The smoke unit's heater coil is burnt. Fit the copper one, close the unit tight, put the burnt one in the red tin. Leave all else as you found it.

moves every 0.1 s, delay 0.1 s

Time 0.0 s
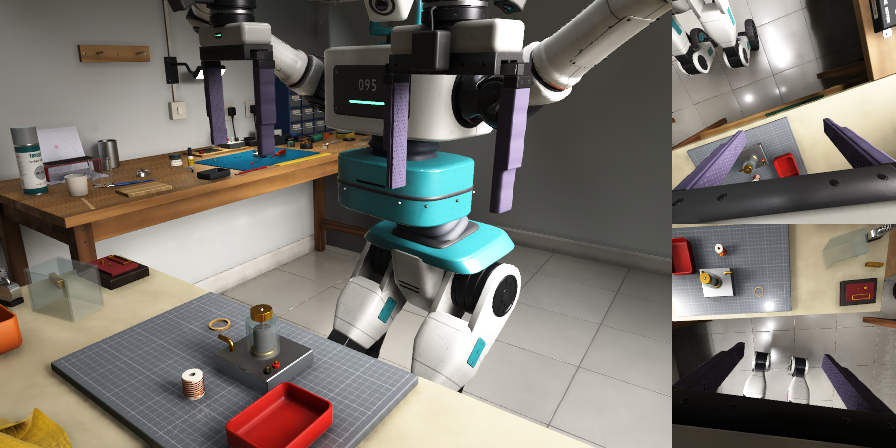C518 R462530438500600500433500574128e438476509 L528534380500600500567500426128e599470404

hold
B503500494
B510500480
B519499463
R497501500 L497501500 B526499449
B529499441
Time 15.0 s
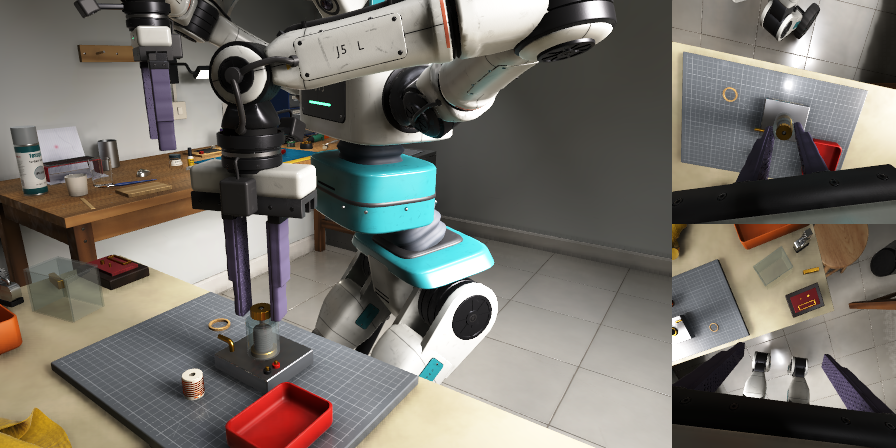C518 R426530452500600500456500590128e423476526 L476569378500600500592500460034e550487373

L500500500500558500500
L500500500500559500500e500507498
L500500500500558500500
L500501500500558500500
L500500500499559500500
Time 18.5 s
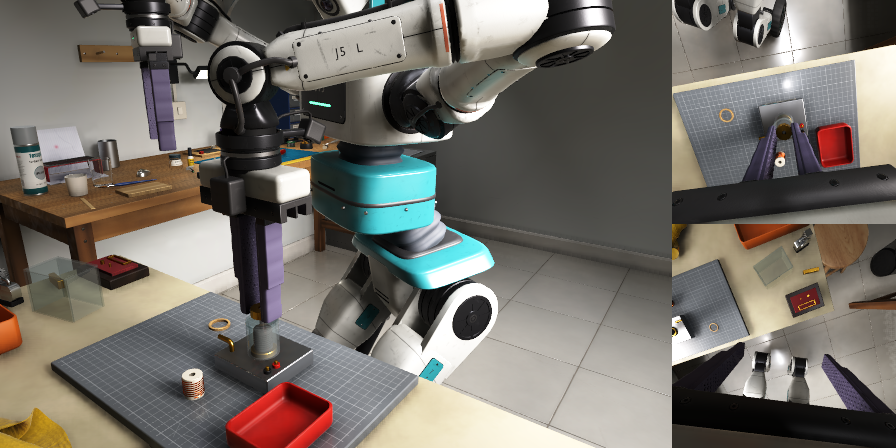C518 R426530452500600500456500590128e423476526 L476569378500600500585500447024e550488372

L500500501500442500500
L500500501500442500500e500495501
L500500501500442500500
L500500501500441500500
L500500501500441500500
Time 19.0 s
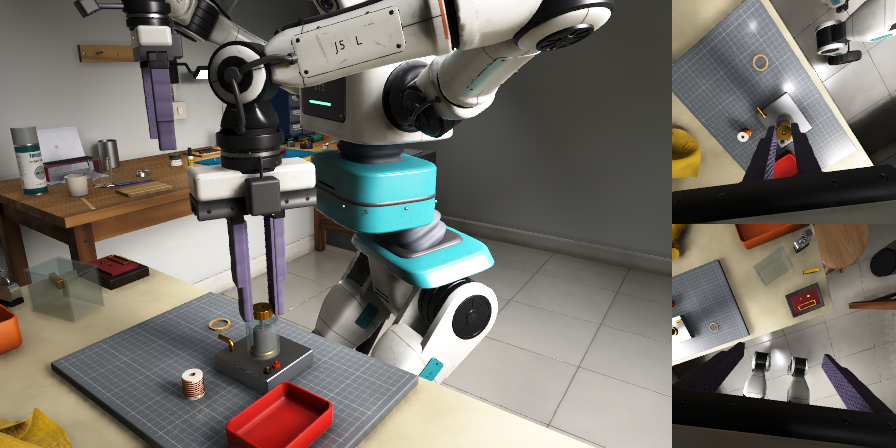C518 R426530452500600500456500590128e423475526 L476569378500600500584500554024e549484373

L500500500500446500510
L500500500500466500500
L499500500500488500500
L500500500500498500500
hold
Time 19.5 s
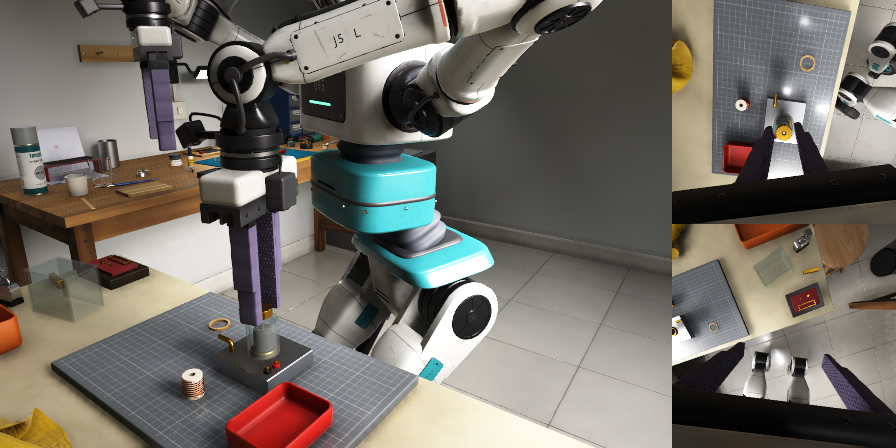C518 R426530452500600500456500590128e423475526 L476569378500600500535500594034e548480375

L500500500
hold
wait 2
L500500500500525500500
L500500500500550500500
L500500500500557500500e504513495
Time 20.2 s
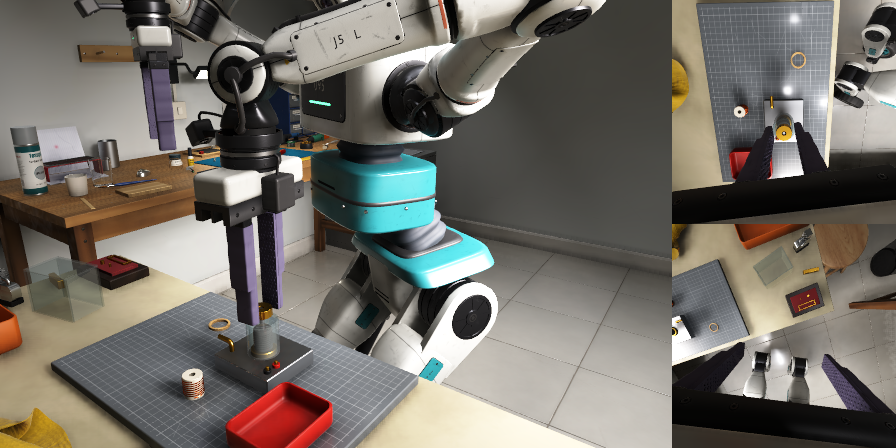C518 R426530452500600500456500590128e423475526 L476569378500600500558500581034e548481375

L500500500500558500500
L501500500500559500500
L500500500500559500500
L500500500500558500500
L500500500500558500500
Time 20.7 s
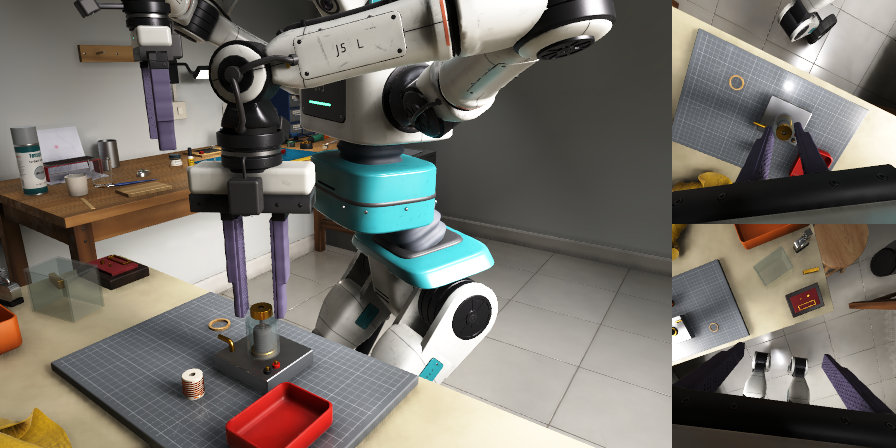C518 R426530452500600500456500590128e423475526 L476569378500600500598500483034e550486373

L500500500500558500500
L500500500500558500500
L500500500500559500500e501507498
L500500500500559500500
L500500500500558500500
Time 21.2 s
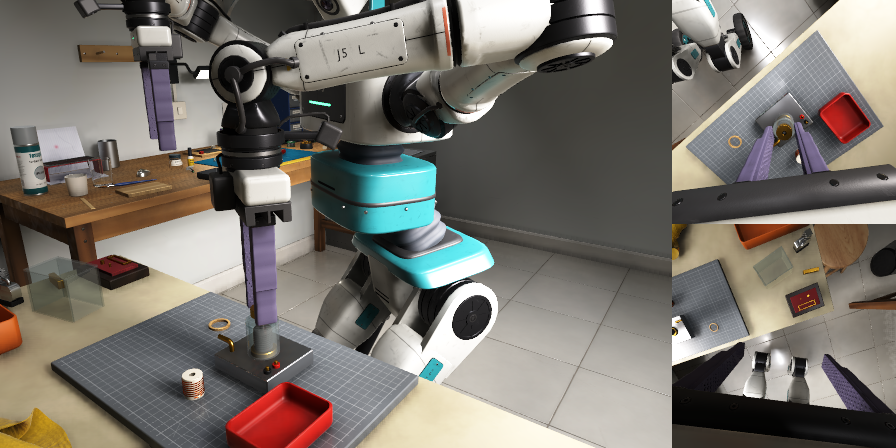C518 R426530452500600500456500590128e423476526 L476569378500600500527500404034e550489372

L500500500500558500500
L500501500500558500500
L500500499499558500500e501506498
L500500500499559500500
L500500500500559500500
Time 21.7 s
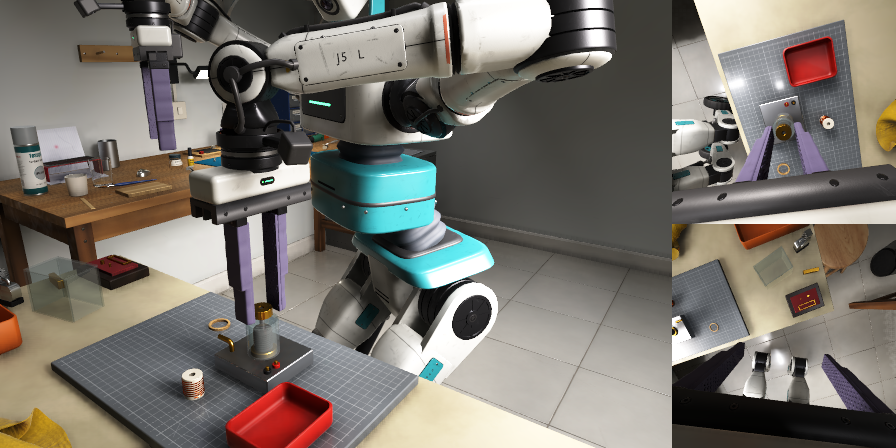C518 R426530452500600500456500590128e423475526 L476569378500600500425500434034e551491371

L500500500500558500500
L500500500500558500500
L500500500500558500500
L500500500500554500466e501505499
L500500500500534500500
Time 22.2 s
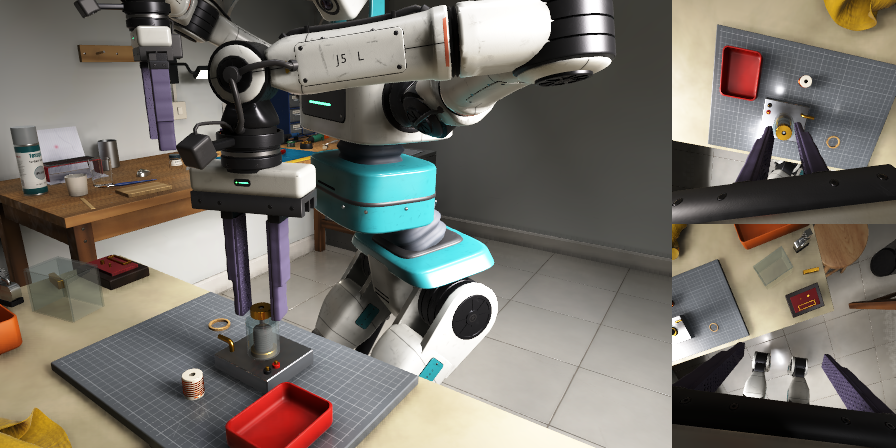C518 R426530452500600500456500590128e423475526 L476569378500600500408500538034e551492371

hold
L500500500
L500500500500496500500
L500500500500475500500
L500500500500453500500
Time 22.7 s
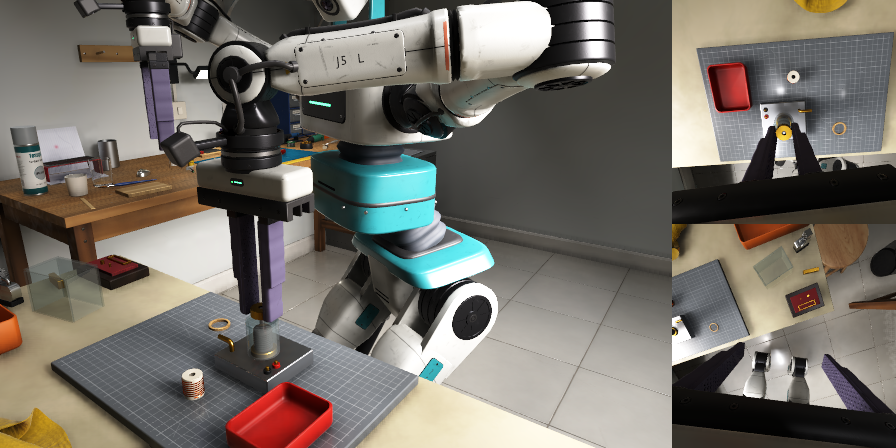C518 R426530452500600500456500590128e423476526 L476569378500600500413500549025e551493371

L500500500500443500500
L500500500500442500500e501500500
L500500500500442500500
L500500500500441500500
L500500500500441500500
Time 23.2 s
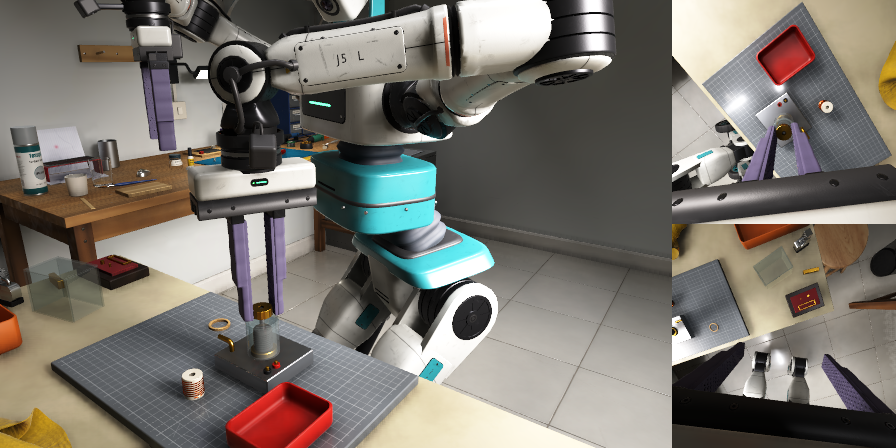C518 R426530452500600500456500590128e423476526 L476569378500600500416500446025e551492371

L500500500500442500500
L500500500500442500500e500499500
L500500500500441500500
L500500500500441500500
L500500500500442500500
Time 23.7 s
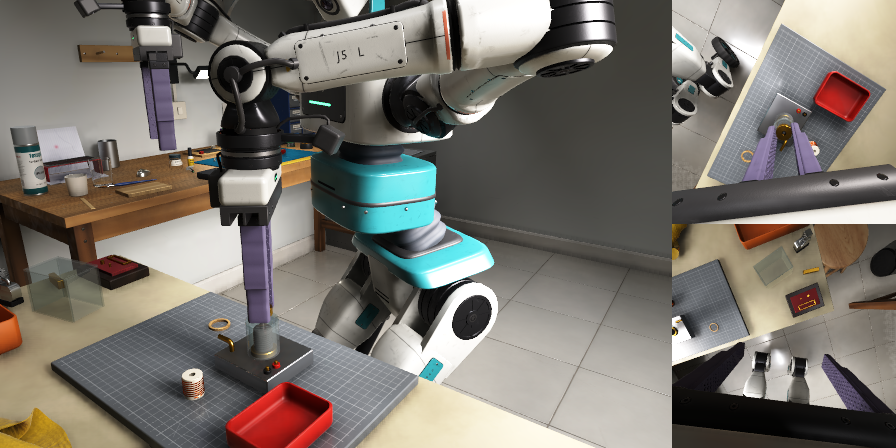C518 R426530452500600500456500590128e423475526 L476569378500600500513500401025e550490371

L500500500500442500500
L500500500500442500500e499497501
L500500500500441500500
L500500500500441500500
L500500500500442500500
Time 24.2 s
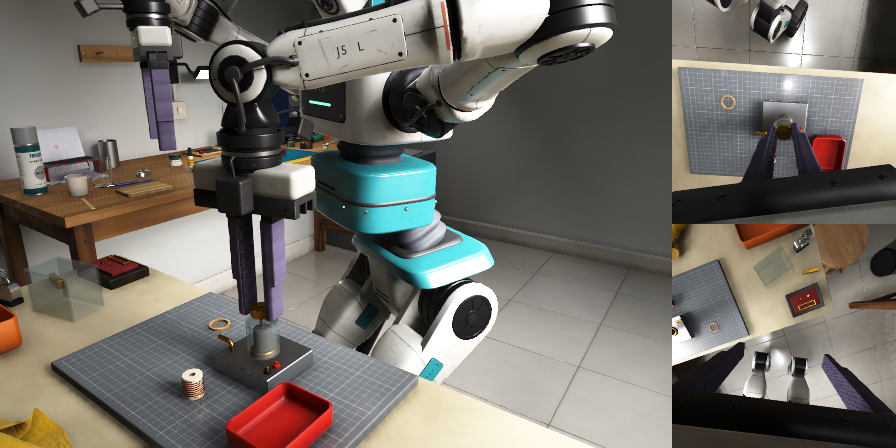C518 R426530452500600500456500590128e423476526 L476568378500600500595500469025e550487372

L500500500500442500500
L500500500500442500500e499495502
L500500500500441500500
L500500500500441500500
L500500500500446500510
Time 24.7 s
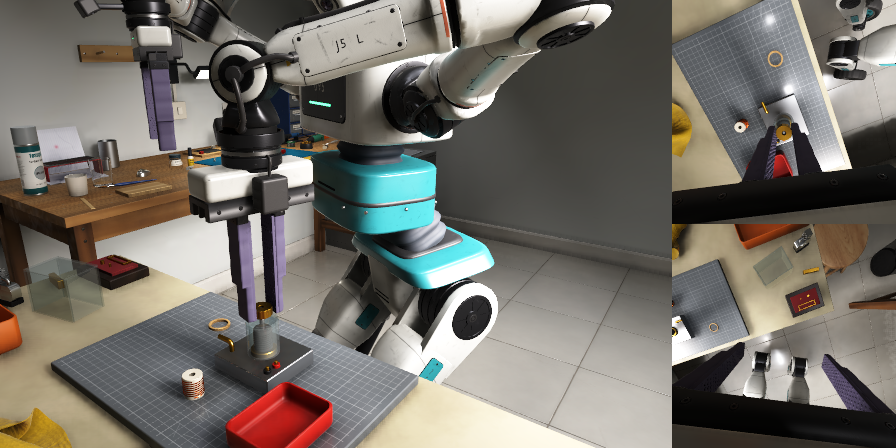C518 R426530452500600500456500590128e423476526 L476568378500600500569500572025e549483374

L500500500500466500500
L500500500500487500500
hold
hold
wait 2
L500500500500525500500
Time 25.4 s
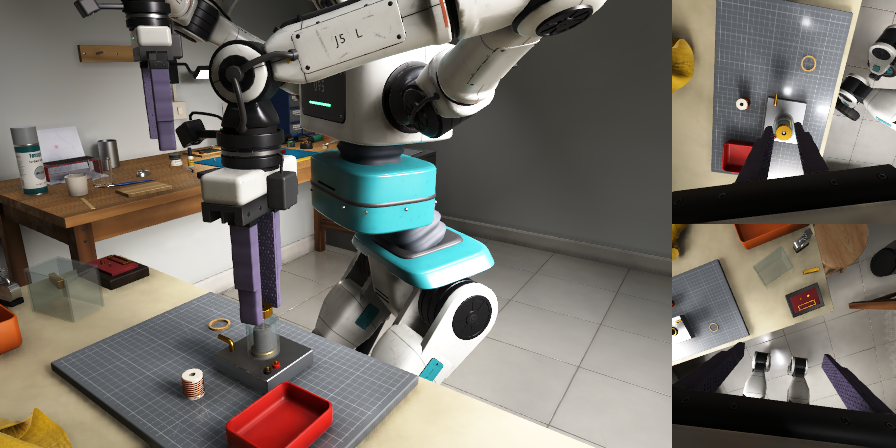C518 R426530452500600500456500590128e423476526 L476568378500600500533500594035e549481375

L500500500500550500500
L500500500500558500500
L500500500500559500500e502511496
L500500500500559500500
L500500500500558500500
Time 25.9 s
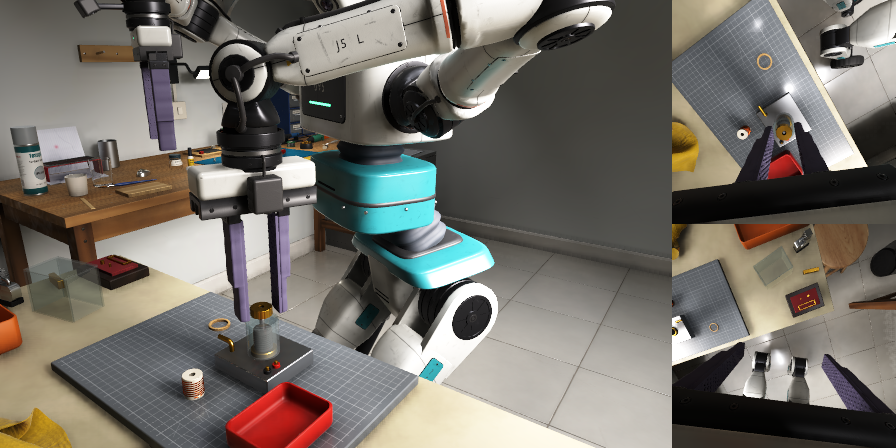C518 R426530452500600500456500590128e423476526 L476568378500600500592500539035e550485373

L500500500500558500500
L500500500500558500500
L500500500500558500500
L500501500500558500500e500508497
L500500500500559500500
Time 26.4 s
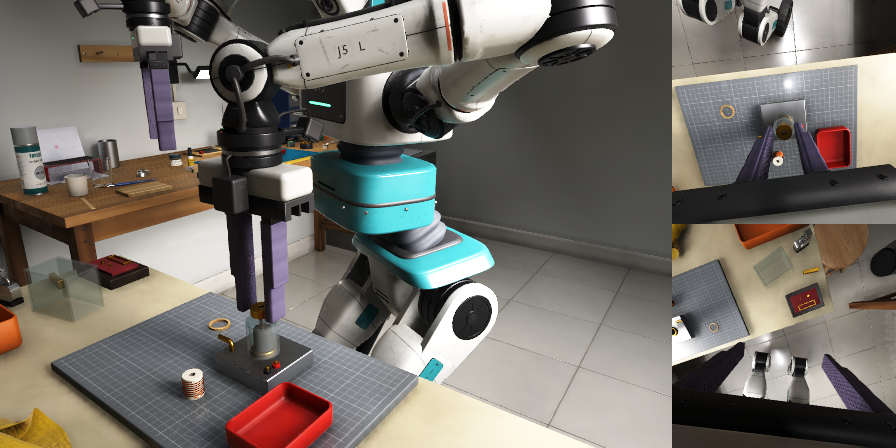C518 R426530452500600500456500590128e423476526 L476568378500600500575500434035e550488372

L500500500499559500500
L500500500499558500500
L500500500500558500500
L500500500500558500500
L500500500500558500500e500507498
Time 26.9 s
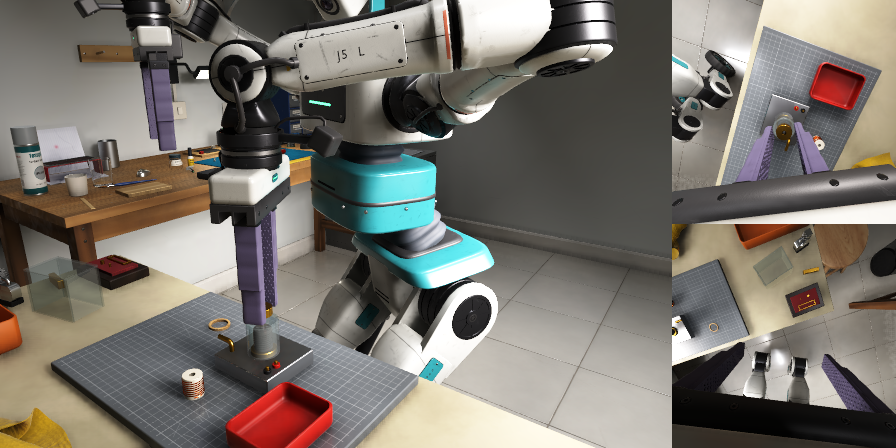C518 R426530452500600500456500590128e423475526 L476568378500600500473500404035e551490371

L500500500500559500500
L500501500500559500500
L500500500499558500500
L500500500499558500500
L500500500500558500500
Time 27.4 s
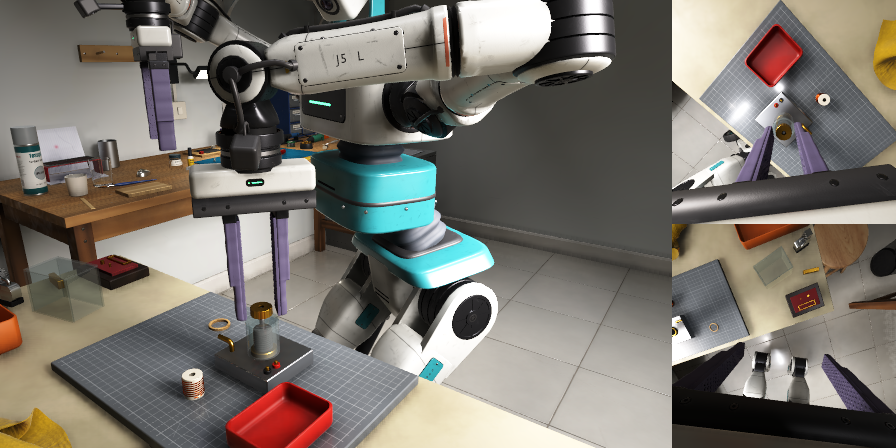C518 R426530452500600500456500590128e423475526 L476568378500600500401500483035e550492371

L500500500501554500465
L500500500500534500500
hold
hold
hold
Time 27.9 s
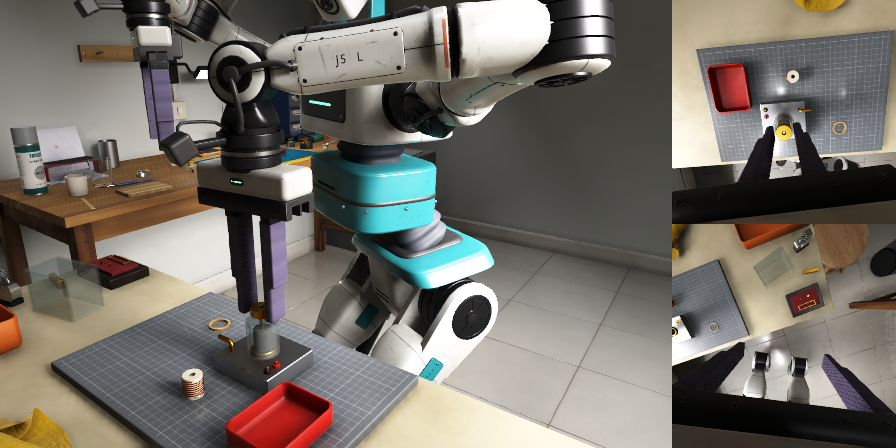C518 R426530452500600500456500590128e423475526 L476569378500600500416501555025e550493371

hold
L500500500500496500500
L500500500500475501500e501503500
L500500500500453501500
L500500500501444500500
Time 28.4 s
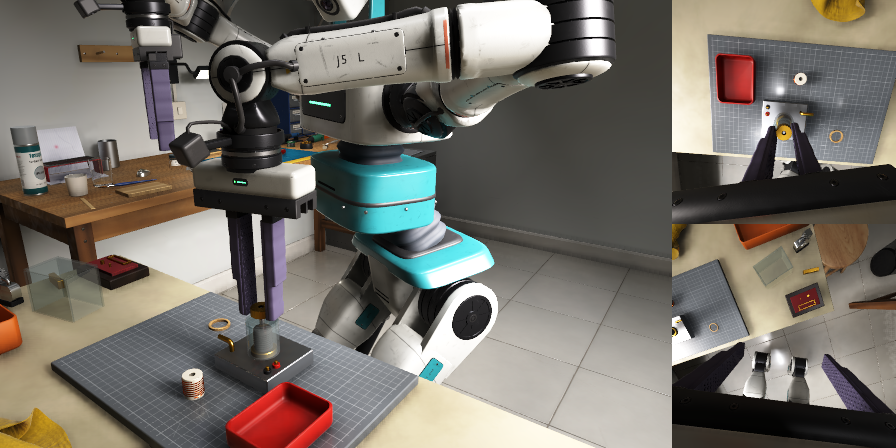C518 R426530452500600500456500590128e423476526 L476569378500600500405500531025e551493371

L500500500501442500500e500499500
L500500500500441500500
L500500500500441500500
L500500500500442500500
L500500500500442500500e500497501
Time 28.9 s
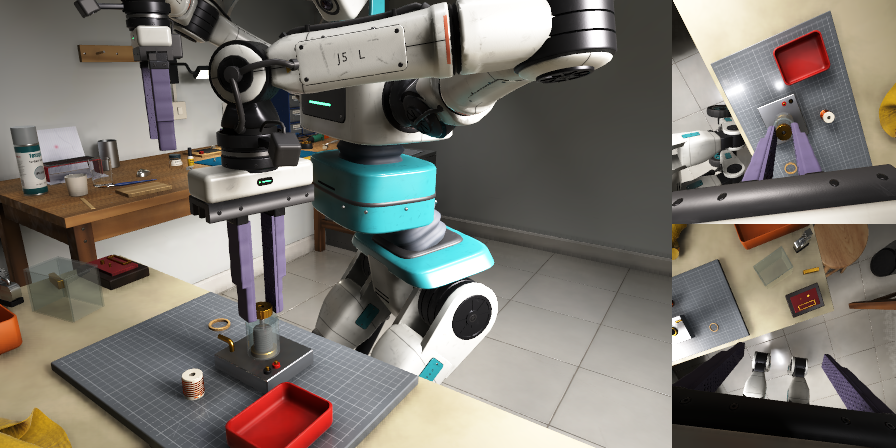C518 R426530452500600500456500590128e423475526 L476568378500600500431500428025e551492371

L500500500500442500500
L500500500500442500500
L500500500500441500500e499497501
L500500500500441500500
L500500500500442500500
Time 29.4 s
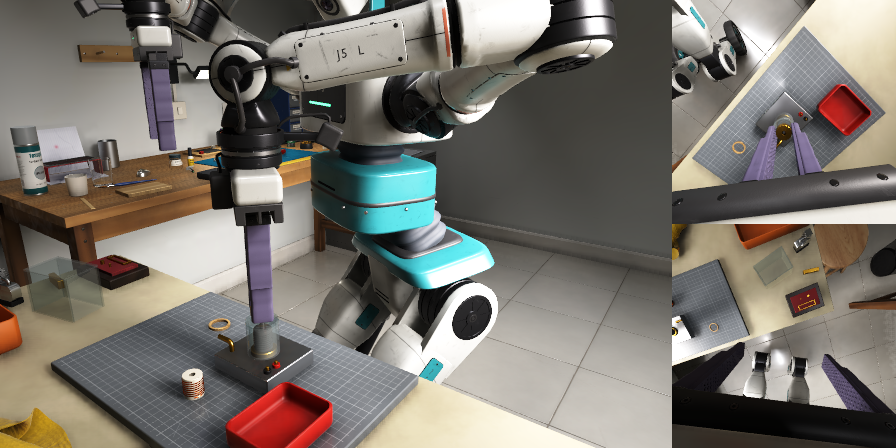C518 R426530452500600500456500590128e423476526 L476568378500600500535500406025e550489372

L500500500500442500500
L500500500500441500500e499497501
L500500500500441500500
L500500500500442500500
L500500500500442500500
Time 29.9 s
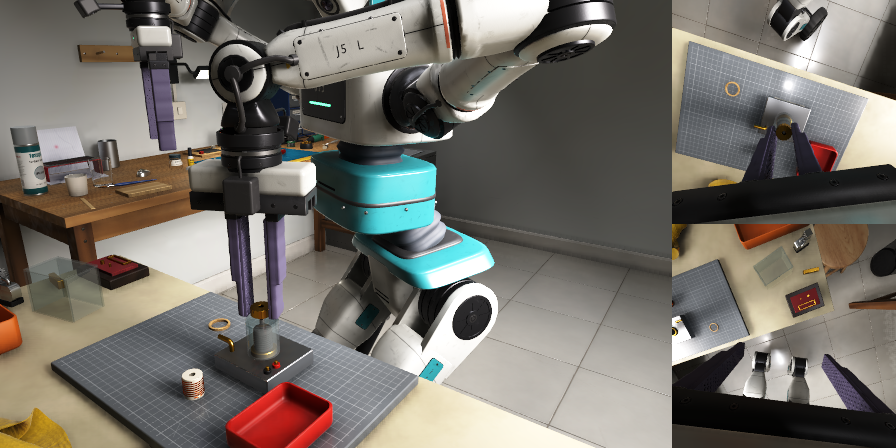C518 R426530452500600500456500590128e423476526 L476568378500600500600500492025e550487373

L500500500500441500500
L500500500500441500500e499494502
L500500500500442500500
L500499500500446500500
L500498500500466500500
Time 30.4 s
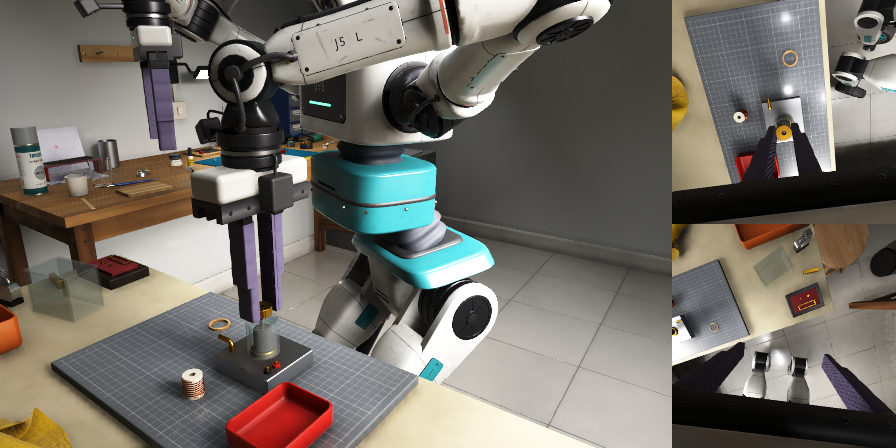C518 R426530452500600500456500590128e423476526 L476568378500600500552500586025e549482374

L500497500
L500498500
hold
L500499500500500500500
hold
L500500500
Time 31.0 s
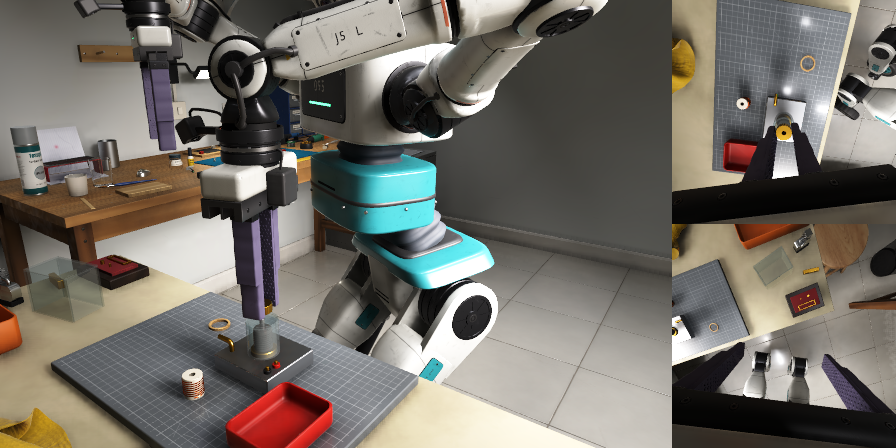C518 R426530452500600500456500590128e423476526 L476567378500600500534500594025e549481375

hold
L500497500
L500490500
L491483504500501500500
L477477512500503500500
L466488518500506500500
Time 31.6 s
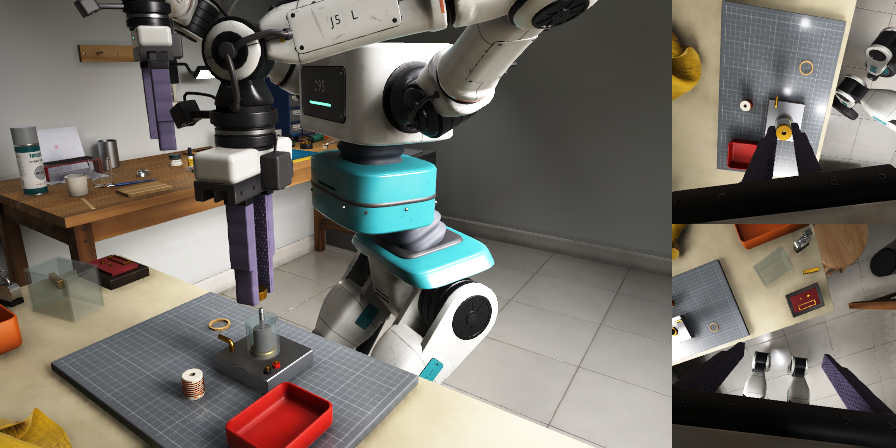C518 R426530452500600500456500590128e423476526 L474562379500600500535500594025e548479376

L463511520500508500500
L469532516501510500500
L480545510501511501500
L490546505500509502500
L496539502500506501500
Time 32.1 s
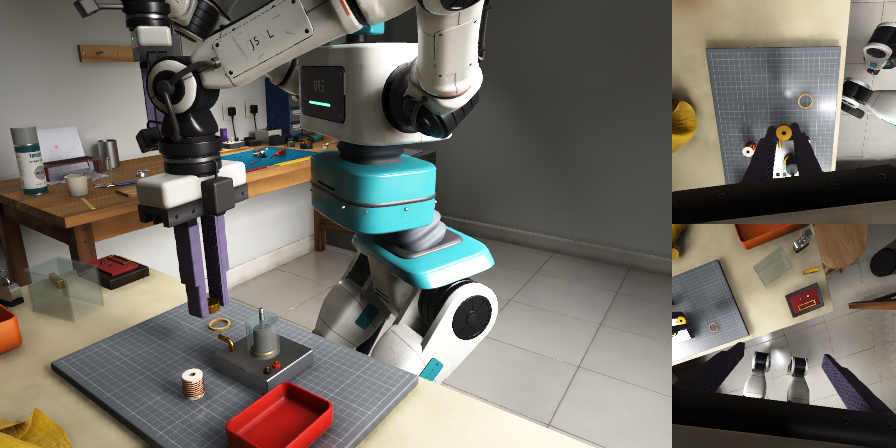C518 R426530452500600500456500590128e423476526 L458574387501600500550499586025e526475378

L499525501500504501500e493512495
L500510500
hold
L500500500
hold
L500502500
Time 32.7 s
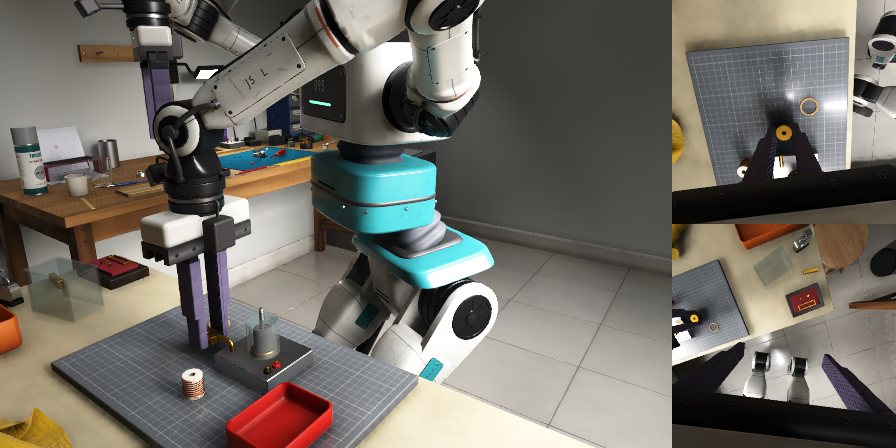C518 R426530452500600500456500590128e423475526 L457583388500600500555500584025e522479376

L500506500
L500507500500500500511
hold
hold
hold
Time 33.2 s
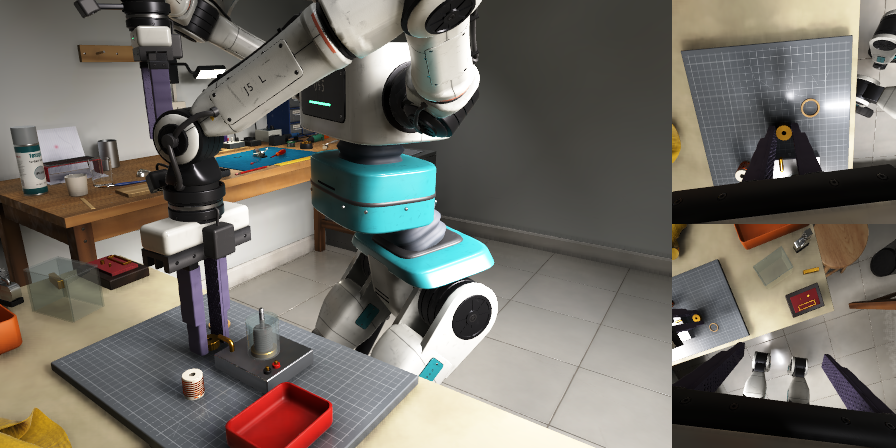C518 R426530452500600500456500590128e423475526 L457585388500600500555500584025e521480376

hold
hold
L500497500
L500491500
L503481499500500500520
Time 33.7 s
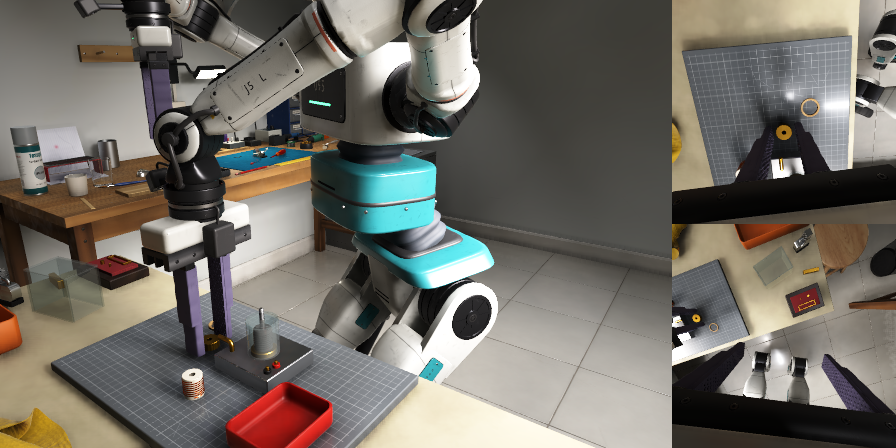C518 R426530452500600500456500590128e423475526 L457584388500600500555500584036e521480376

L507470497500499500500
L513465493500498500500
L521467489500496499500
L528473485500496499500
L532479482500496499500
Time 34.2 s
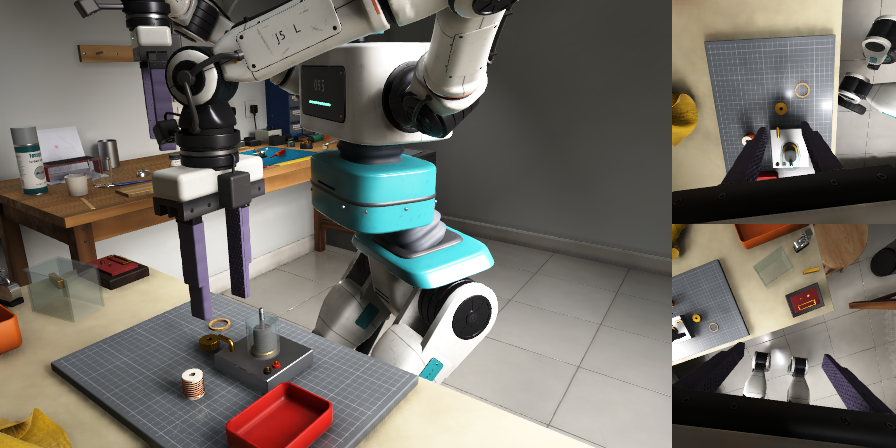C518 R426530452500600500456500590128e423476526 L465568384500600500551500586056e533476377

L529489485500496499500
L521500489
L512504494500499499500
L505502497
hold
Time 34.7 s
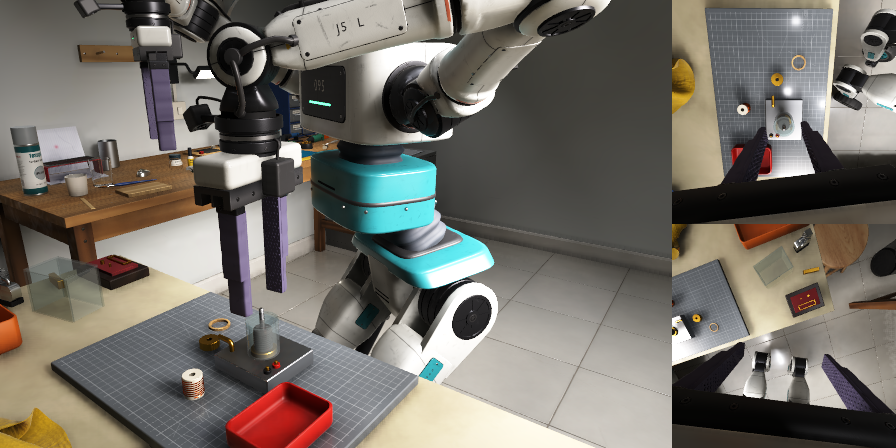C518 R426530452500600500456500590128e423476526 L476565378500600500547500588056e550481375

hold
L500509500
L500518500
L500523500e496509496
L500522500
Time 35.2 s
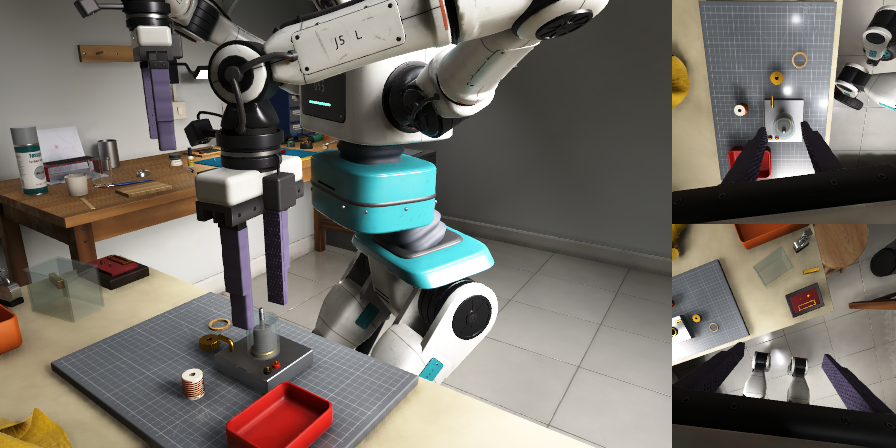C518 R426530452500600500456500590128e423475526 L476570378500600500547500588056e549481374

L500515500
L500508500
hold
hold
L499500500500499500480
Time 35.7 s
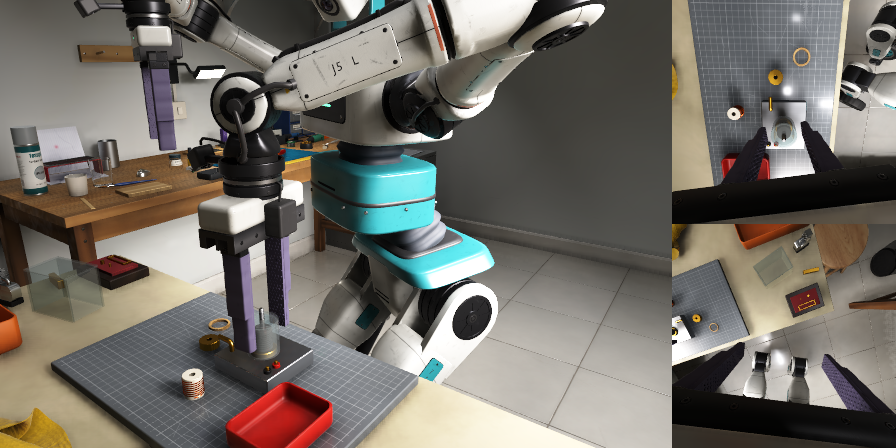C518 R426530452500600500456500590128e423476526 L476576378500600500547500588056e547484373

hold
hold
hold
hold
hold
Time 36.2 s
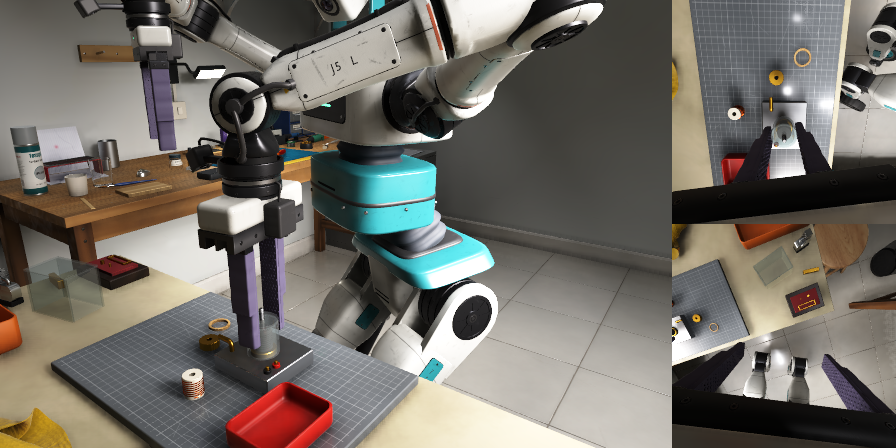C518 R426530452500600500456500590128e423476526 L476576378500600500546500589038e547484373

L500498500
L500488500500500500497
L500477500
L501467500
L503462499
L515466495
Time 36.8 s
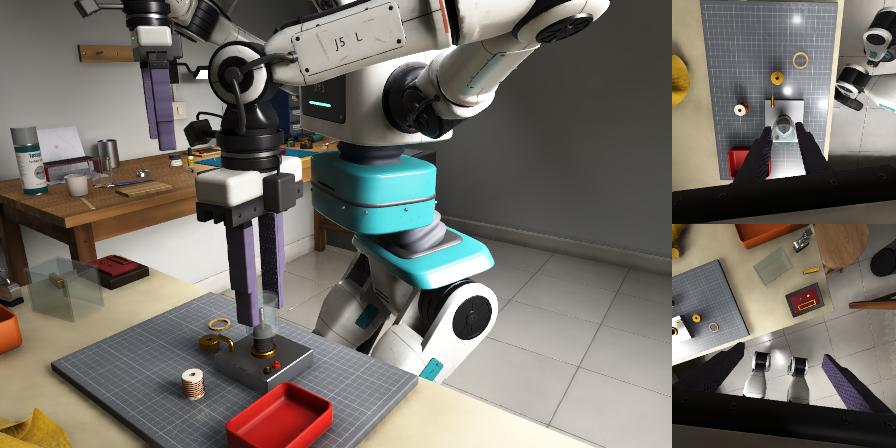C518 R426530452500600500456500590128e423476526 L476566378500600500546500589038e549482375

L528477490
L534498488
L533516488e532559492
L527528490e522579492
L517535494500501499500e508587497
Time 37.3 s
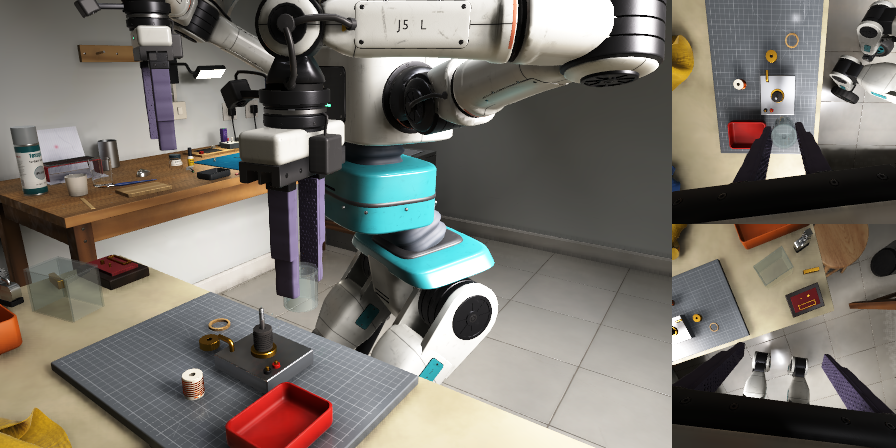C518 R426530452500600500456500590128e423476526 L490559373499600500546500589038e565497374

L512538497e502570504
L509535498e506537507
L506529499499499499500e506512505
L502516500e504501502
Le502500501
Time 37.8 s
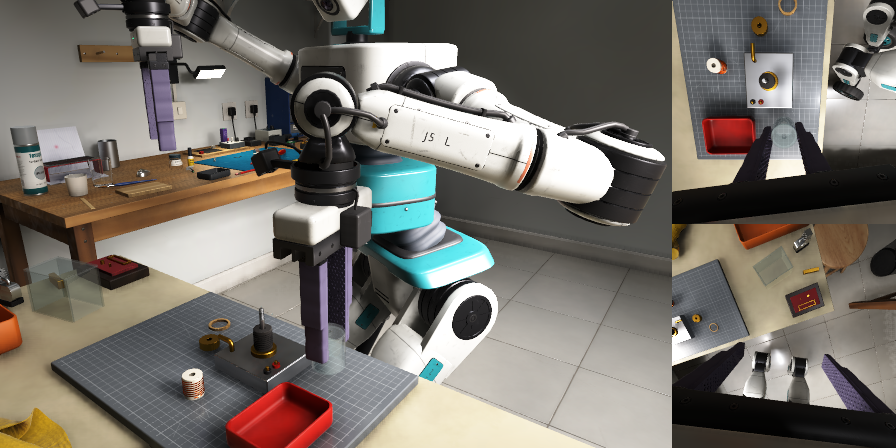C518 R426530452500600500456500590128e423476526 L496577371500600501547500588038e569528375

L500500500
hold
L500501500
L500504500
L500508500500500500511
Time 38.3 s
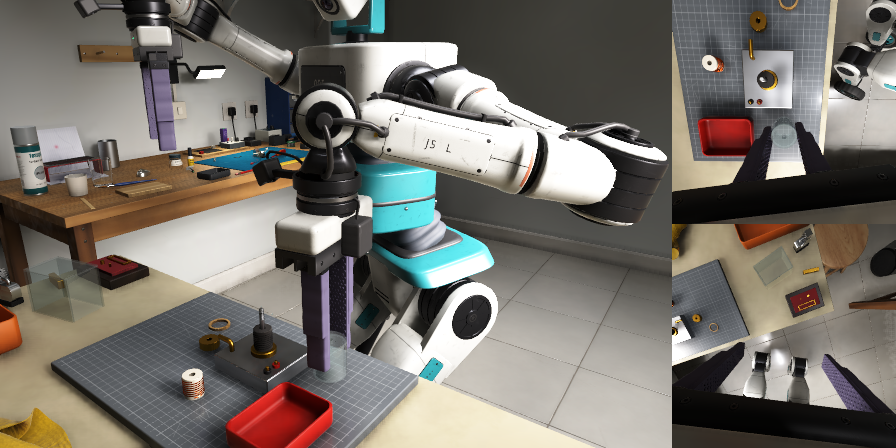C518 R426530452500600500456500590128e423475526 L496579371500600500546500589038e570528375

L500506500
L500502500
hold
L500499500
L500489500
